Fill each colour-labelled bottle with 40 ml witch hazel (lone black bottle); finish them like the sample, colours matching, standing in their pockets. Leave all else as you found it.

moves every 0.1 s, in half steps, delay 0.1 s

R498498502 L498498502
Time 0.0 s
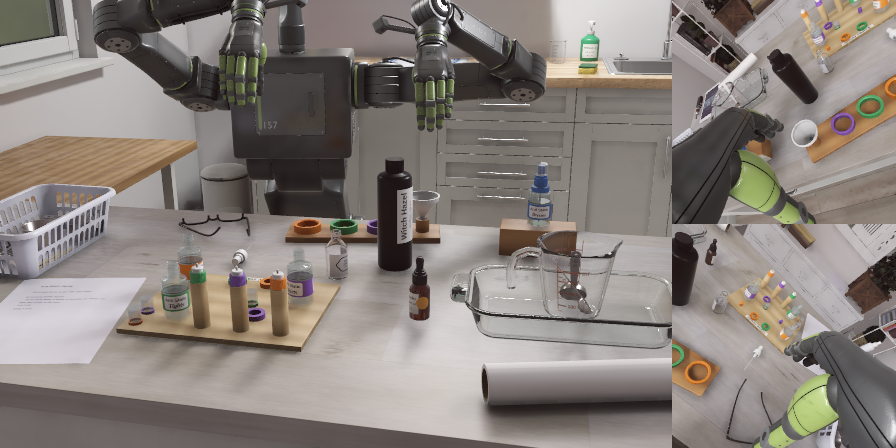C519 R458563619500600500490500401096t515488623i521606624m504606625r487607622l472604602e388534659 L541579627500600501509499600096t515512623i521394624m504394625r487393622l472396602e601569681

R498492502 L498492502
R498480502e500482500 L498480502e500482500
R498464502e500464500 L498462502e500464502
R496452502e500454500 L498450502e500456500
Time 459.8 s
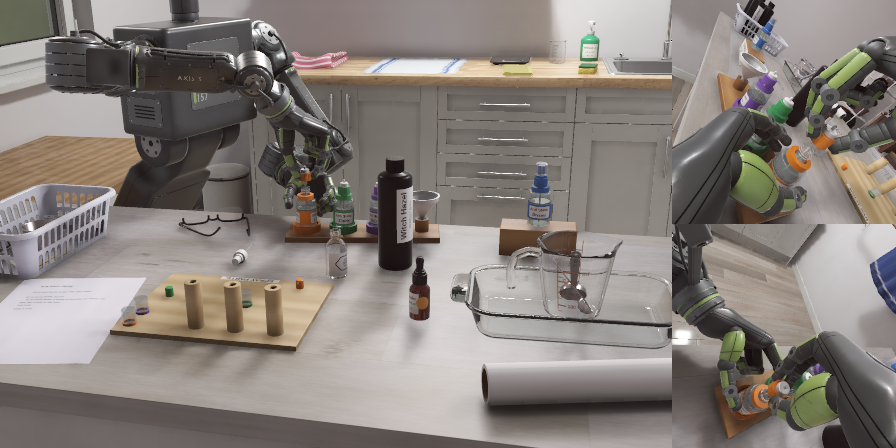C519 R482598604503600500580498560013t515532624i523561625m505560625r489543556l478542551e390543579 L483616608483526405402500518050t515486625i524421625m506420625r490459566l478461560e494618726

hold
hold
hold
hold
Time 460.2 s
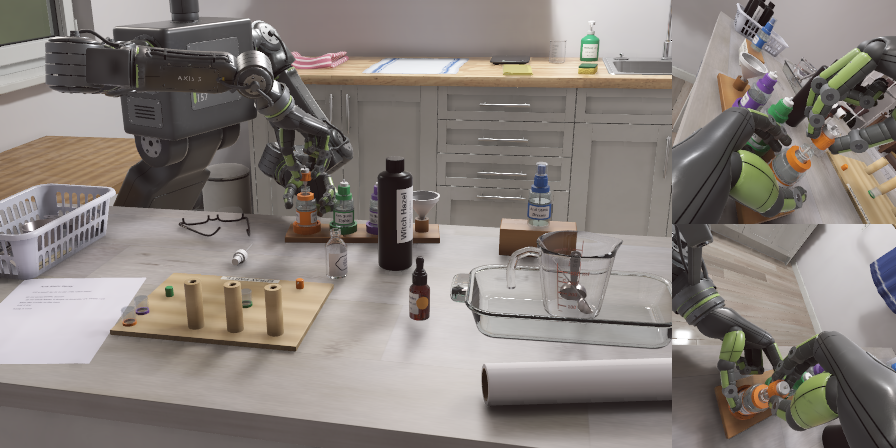C519 R482598604503600500580498560013t515532624i523561625m505560625r489543556l478542551e390543579 L483616608483526405402500518050t515486625i524421625m507420625r490459566l478461560e494618726

hold
hold
hold
hold
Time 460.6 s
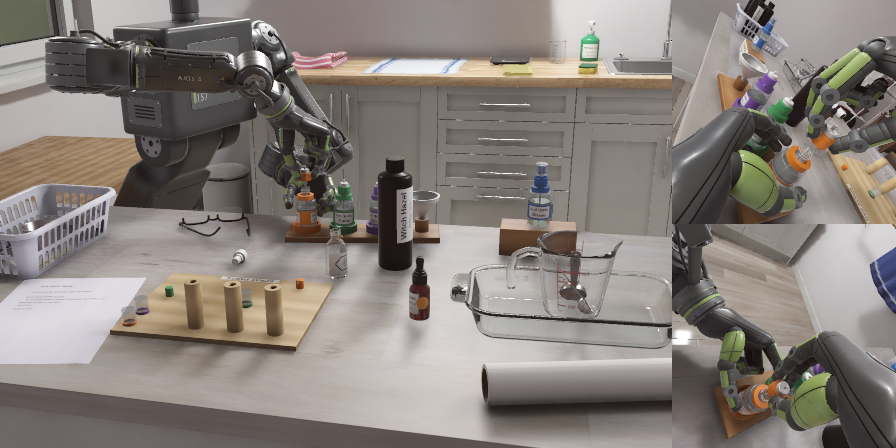C519 R482598604503600500580498560013t515532624i523561625m505560625r489543556l478542551e390543579 L483616608483526405402500518050t515486625i524421625m507420625r490459566l478461560e494618726

Lm500500499
hold
hold
hold
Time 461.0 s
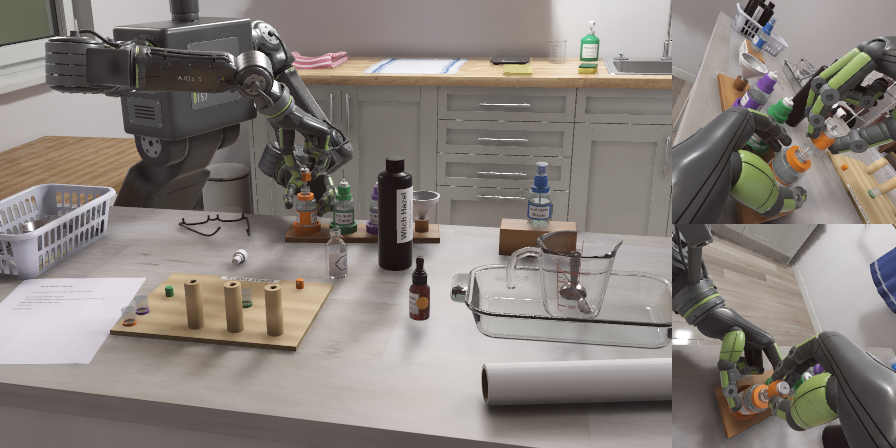C519 R482598604503600500580498560013t515532624i523561625m505560625r489543556l478542551e390543579 L483616608483526405402500518050t515486625i524421625m507421625r490459566l478461560e494618726

Lm499500501
hold
hold
hold
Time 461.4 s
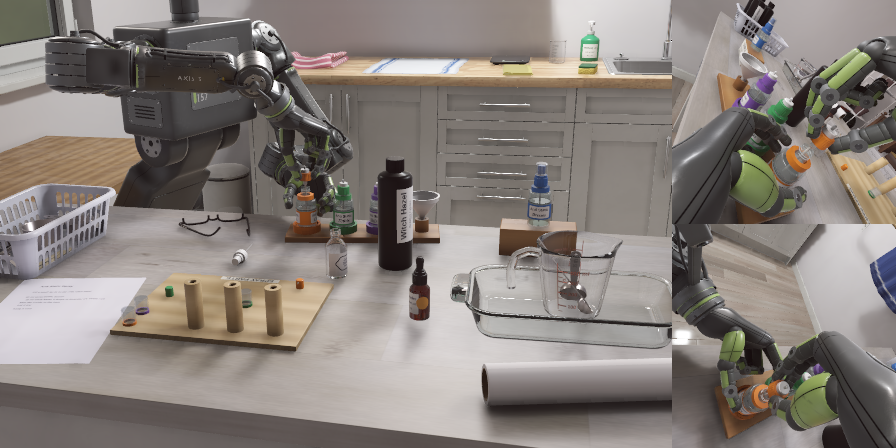C519 R482598604503600500580498560013t515532624i523561625m505560625r489543556l478542551e390543579 L483616608483526405402500518050t515486625i524421625m506421625r490459566l478461560e494618726

Lm500499500
hold
Lm501499500
hold
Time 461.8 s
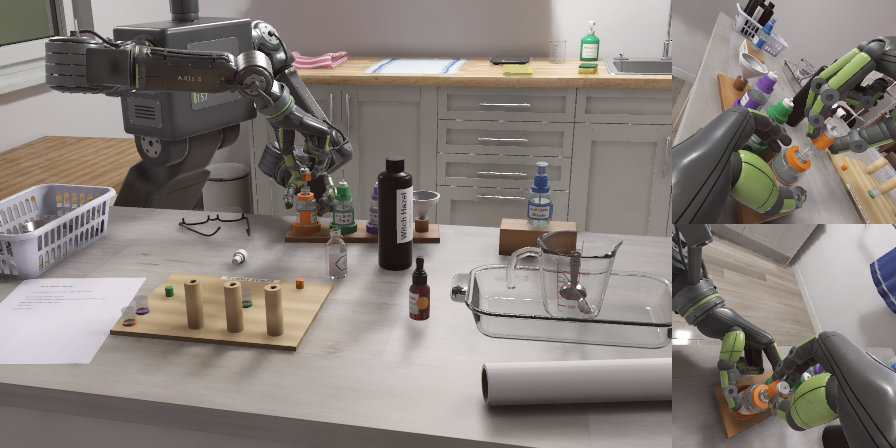C519 R482598604503600500580498560013t515532624i523561625m505560625r489543556l478542551e390543579 L483616608483526405402500518050t515486625i524421625m506421625r490459566l478461560e494618726

hold
Lm500499501
hold
Lm500499500
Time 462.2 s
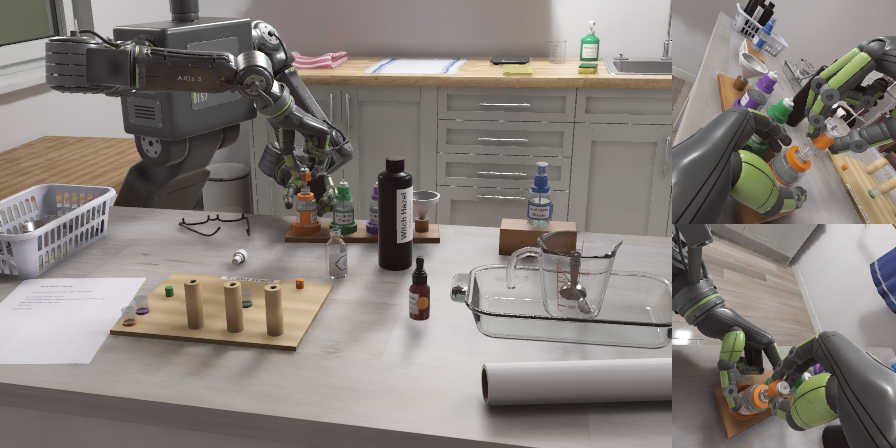C519 R482598604503600500580498560013t515532624i523561625m505560625r489543556l478542551e390543579 L483616608483526405402500518050t515486625i524421625m506421625r490459566l478461560e494618726

hold
hold
Lm500499500
hold
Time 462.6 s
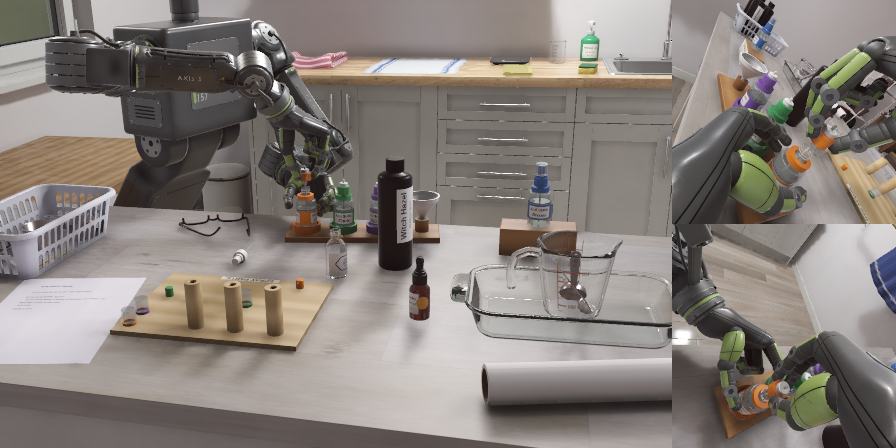C519 R482598604503600500580498560013t515532624i523561625m505560625r489543556l478542551e390543579 L483616608483526405402500518050t515486625i524421625m506421625r490459566l478461560e494618726

hold
hold
hold
hold
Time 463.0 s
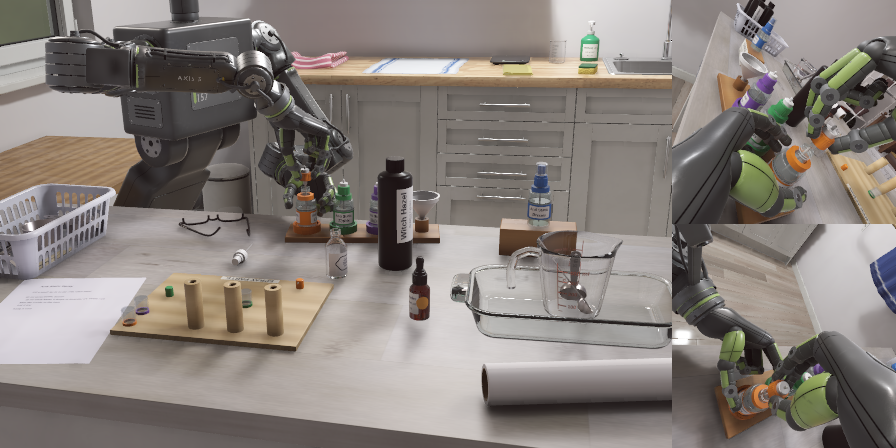C519 R482598604503600500580498560013t515532624i523561625m505560625r489543556l478542551e390543579 L483616608483526405402500518050t515486625i524421625m506421625r490459566l478461560e494618726

hold
hold
hold
hold
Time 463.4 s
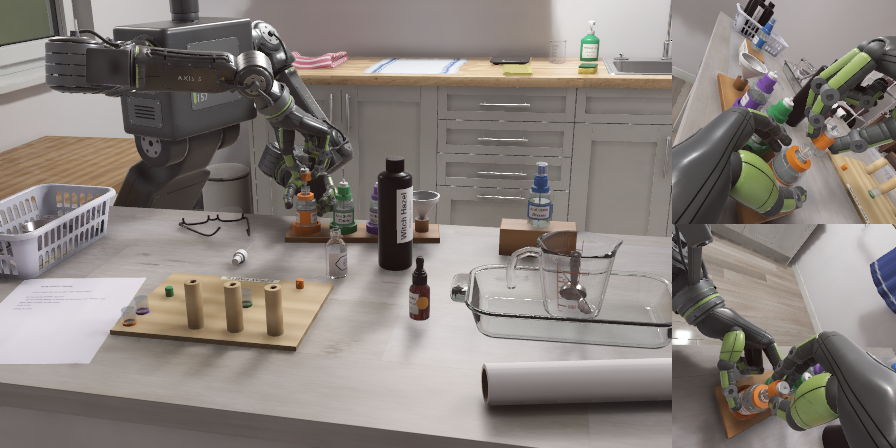C519 R482598604503600500580498560013t515532624i523561625m505560625r489543556l478542551e390543579 L483616608483526405402500518050t515486625i524421625m506421625r490459566l478461560e494618726

R500502502
R500506502
R500508502
R500506504
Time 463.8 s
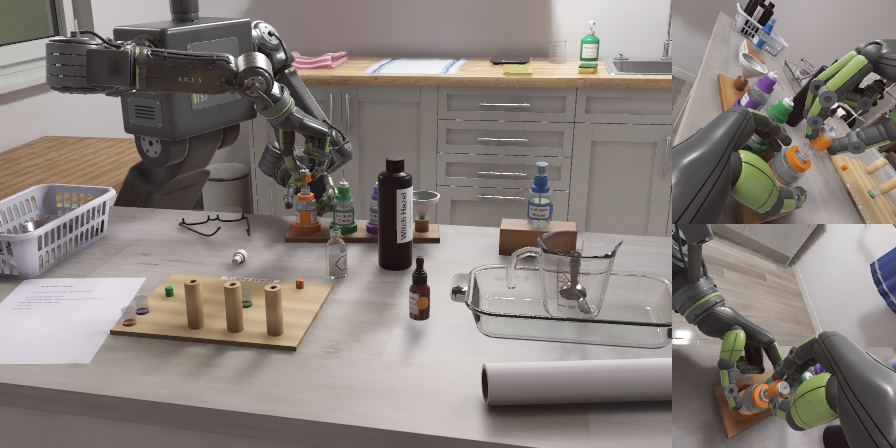C519 R482599604503600500580498560013t515532624i523561625m505560625r489543556l478542551e390543579 L483616608483526405402500518050t515486625i524421625m506421625r490459566l478461560e494618726

R499502504
R498502502
R498502502
R500504502
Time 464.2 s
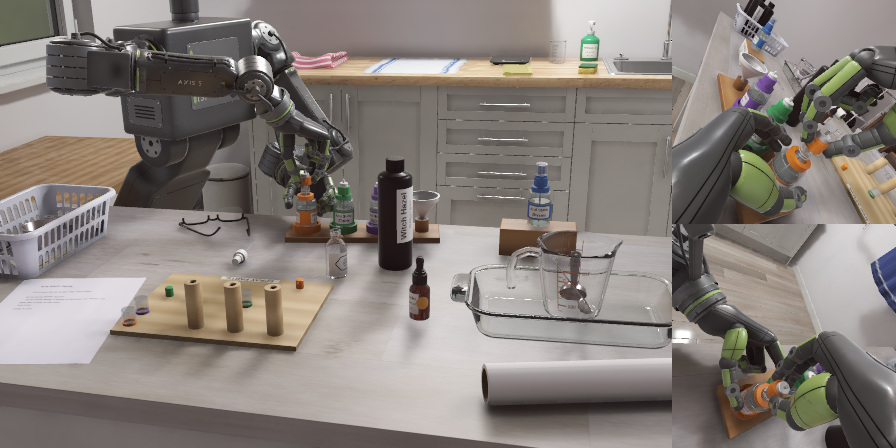C519 R482600604503600500580498560013t515532624i523561625m505560625r489543556l478542551e390544579 L483616608483526405402500518050t515486625i524421625m506420625r490459566l478461560e494618726

R500508502
R499510504
R499510504
R498508502
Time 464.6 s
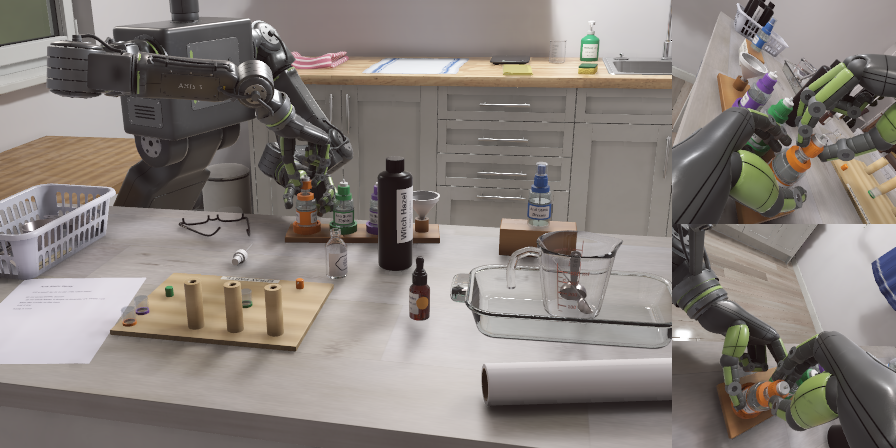C519 R482602604503600499580498560013t515532624i523561625m505560625r489543556l478542551e390544579 L483616608483526405402500518050t515486625i524421625m506421625r490459566l478461560e494618726

R500504502
hold
hold
hold
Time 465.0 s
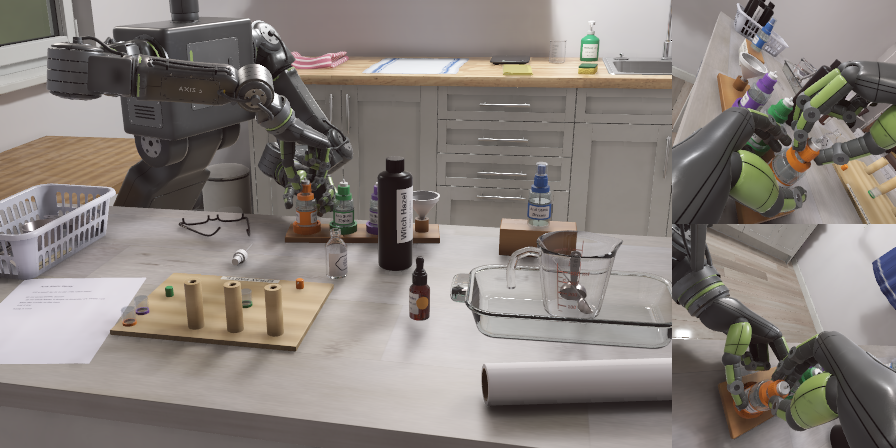C519 R482604604503600499580498560013t515532624i523560625m505560625r489543556l478542551e390545579 L483616608483526405402500518050t515486625i524421625m506420625r490459566l478461560e494618726

hold
Lm500500499
hold
Lt500495500i500505500m500505500
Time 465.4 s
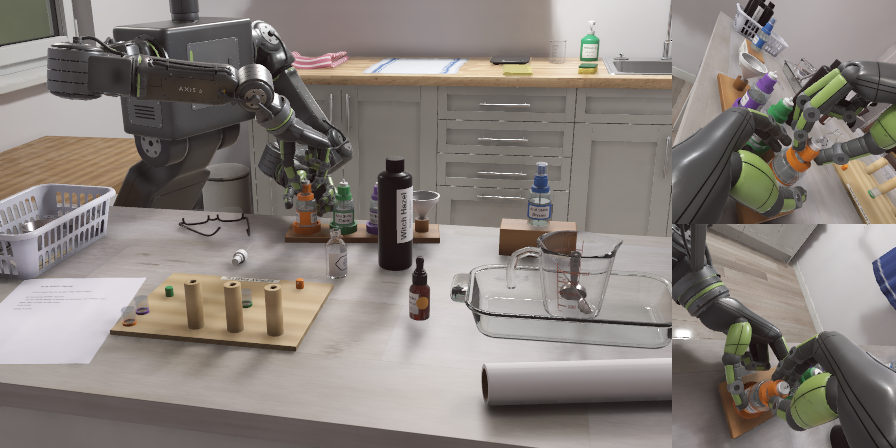C519 R482604604503600499580498560013t515532624i523560625m505560625r489543556l478542551e390545579 L483616608483526405402500518050t515486625i524421625m506421625r490459566l478461560e494618726

Lm500504501
Lt500495500i500505500m500504501
R500498504500504500500 Lt500495500i500505500m500505500
R500498504500514500500 Lt500495500i500505500m500505500
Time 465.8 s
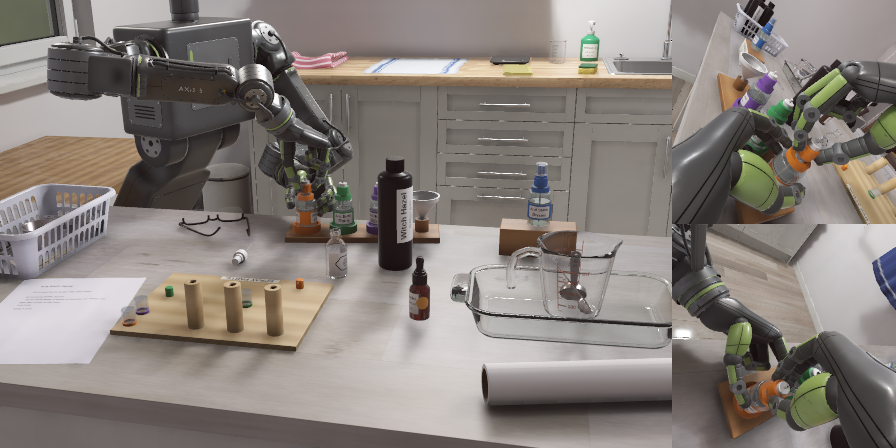C519 R482604604503600499580498560013t515532624i523560625m505560625r489543556l478542551e390545579 L483616608483526405402500518041t515481625i524426626m506425625r490459566l478461560e494618726

R498500502500532500500 Lt500495500i500505500m500505500
R498500502500548500500e484474504 Lt500498500i500502500m500501500
R499498504498558500500 Lt501489497i499505498m500504498r500500499l501500499
R500500504498562500500 Lt501481495i499509498m500508497r500500497l501500497
